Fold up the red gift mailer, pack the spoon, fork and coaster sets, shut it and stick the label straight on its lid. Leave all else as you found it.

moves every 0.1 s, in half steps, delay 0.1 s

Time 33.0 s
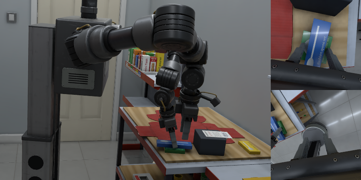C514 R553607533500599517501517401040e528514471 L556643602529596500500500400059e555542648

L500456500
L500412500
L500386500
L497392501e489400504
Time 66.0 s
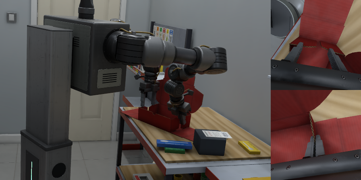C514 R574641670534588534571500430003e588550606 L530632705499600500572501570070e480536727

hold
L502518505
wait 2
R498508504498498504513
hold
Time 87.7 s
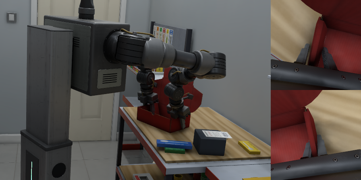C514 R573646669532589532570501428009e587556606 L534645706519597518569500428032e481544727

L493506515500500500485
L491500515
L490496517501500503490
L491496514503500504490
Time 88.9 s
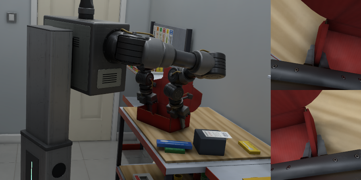C514 R573646669533589532570500428009e587556605 L533645709522595522570500428009e480544727

L499508502524502476500e511512492
L496514498517502483500e509516491
L495522496e506516496
L494530495
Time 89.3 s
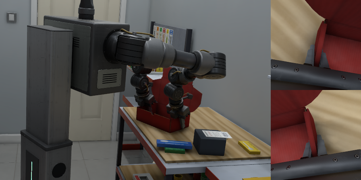C514 R573646670532589532571500429009e587556605 L534645710533588533570500429010e482545726

L494536495
hold
L495532497
hold
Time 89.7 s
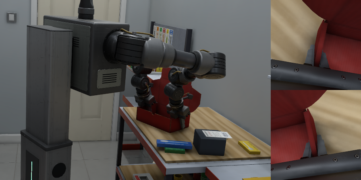C514 R573646670531590532571500429009e587556605 L534646710532589532570500429010e482546726

hold
hold
R505512498506504492511 L495530497508502493511
hold
hold
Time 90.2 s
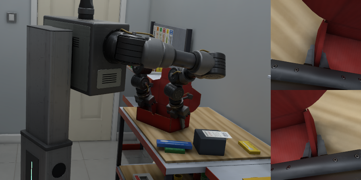C514 R573646669531589532571500429010e587556605 L534646710532589532570500429009e482546726

R504512500
L500528500509502491500
L499528502
R503498499501500498510 L496506498505502494510
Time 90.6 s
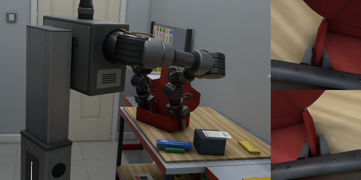C514 R573646669533589532570500428020e587556606 L533646709531590530570500428020e481546726

R498470495496500503500 L494470495501500498500
R487430485488500512500e505436504 L484426486492500507500
R468396470476498522500e505396509 L473388472481500518500
R462396445475508530500e505386494 L451394477479500521500
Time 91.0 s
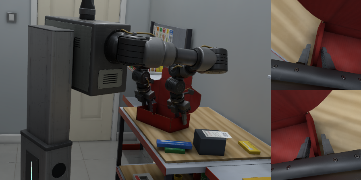C514 R571637667526593526570500428030e588550606 L531638707526593525570500429030e480540727

R467428419479524532500e510400469 L429428505
R477468397483538532500e521442441 L419458531
R478496382485544533500 L417470541
R479508375486544531524 L417470541
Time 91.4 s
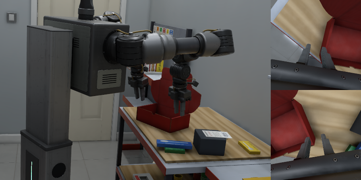C514 R565624651509599511556504417030e590532600 L517624709519596519570500429030e471527734

R477514370487544532500 L413470539
R475512369487544532532 L431476530e435476531
R475512369486544531500 L464488516
R476514372486544531511 L491498505
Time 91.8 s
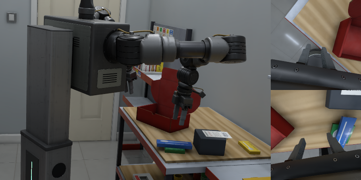C514 R560627625489599503527505404063e596535578 L502618716519596519570500429030e455522743

R478516373487544532500e495520359
R481512399490534526500
R487504448493518515500
hold
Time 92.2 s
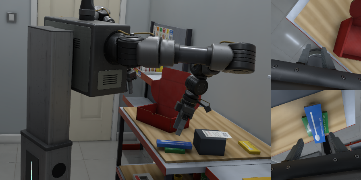C514 R557629603471596501500501400071e596539552 L502618716519596519570500429030e454521743

R498500504
hold
hold
hold
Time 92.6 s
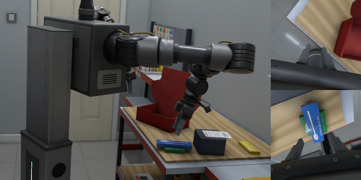C514 R556629603470596500500499400071e596539550 L502618717519597518570500429030e454521743

R500500496 L499498497
R498500495 L499498497
hold
R499500497 L499500497
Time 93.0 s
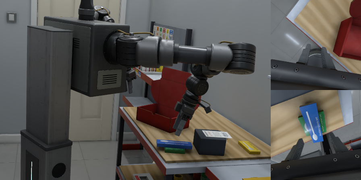C514 R556629602471596500500500400071e596539550 L502618716519596518570500429030e454521743

hold
hold
hold
R500534500500500500492
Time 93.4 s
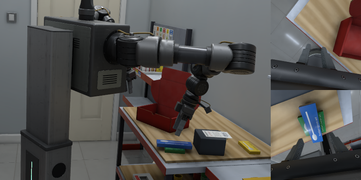C514 R556629602470596500500500400071e596539549 L502618716519596519570500429030e454521743

R500566500
R501576498
R502560501
R500536500
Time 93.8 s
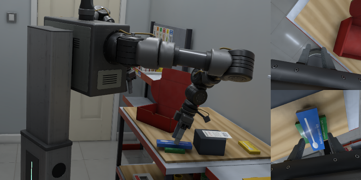C514 R556640602470595499500499400063e596546551 L502618716519597518570500429030e454521743

R498516499501500498477
hold
hold
hold
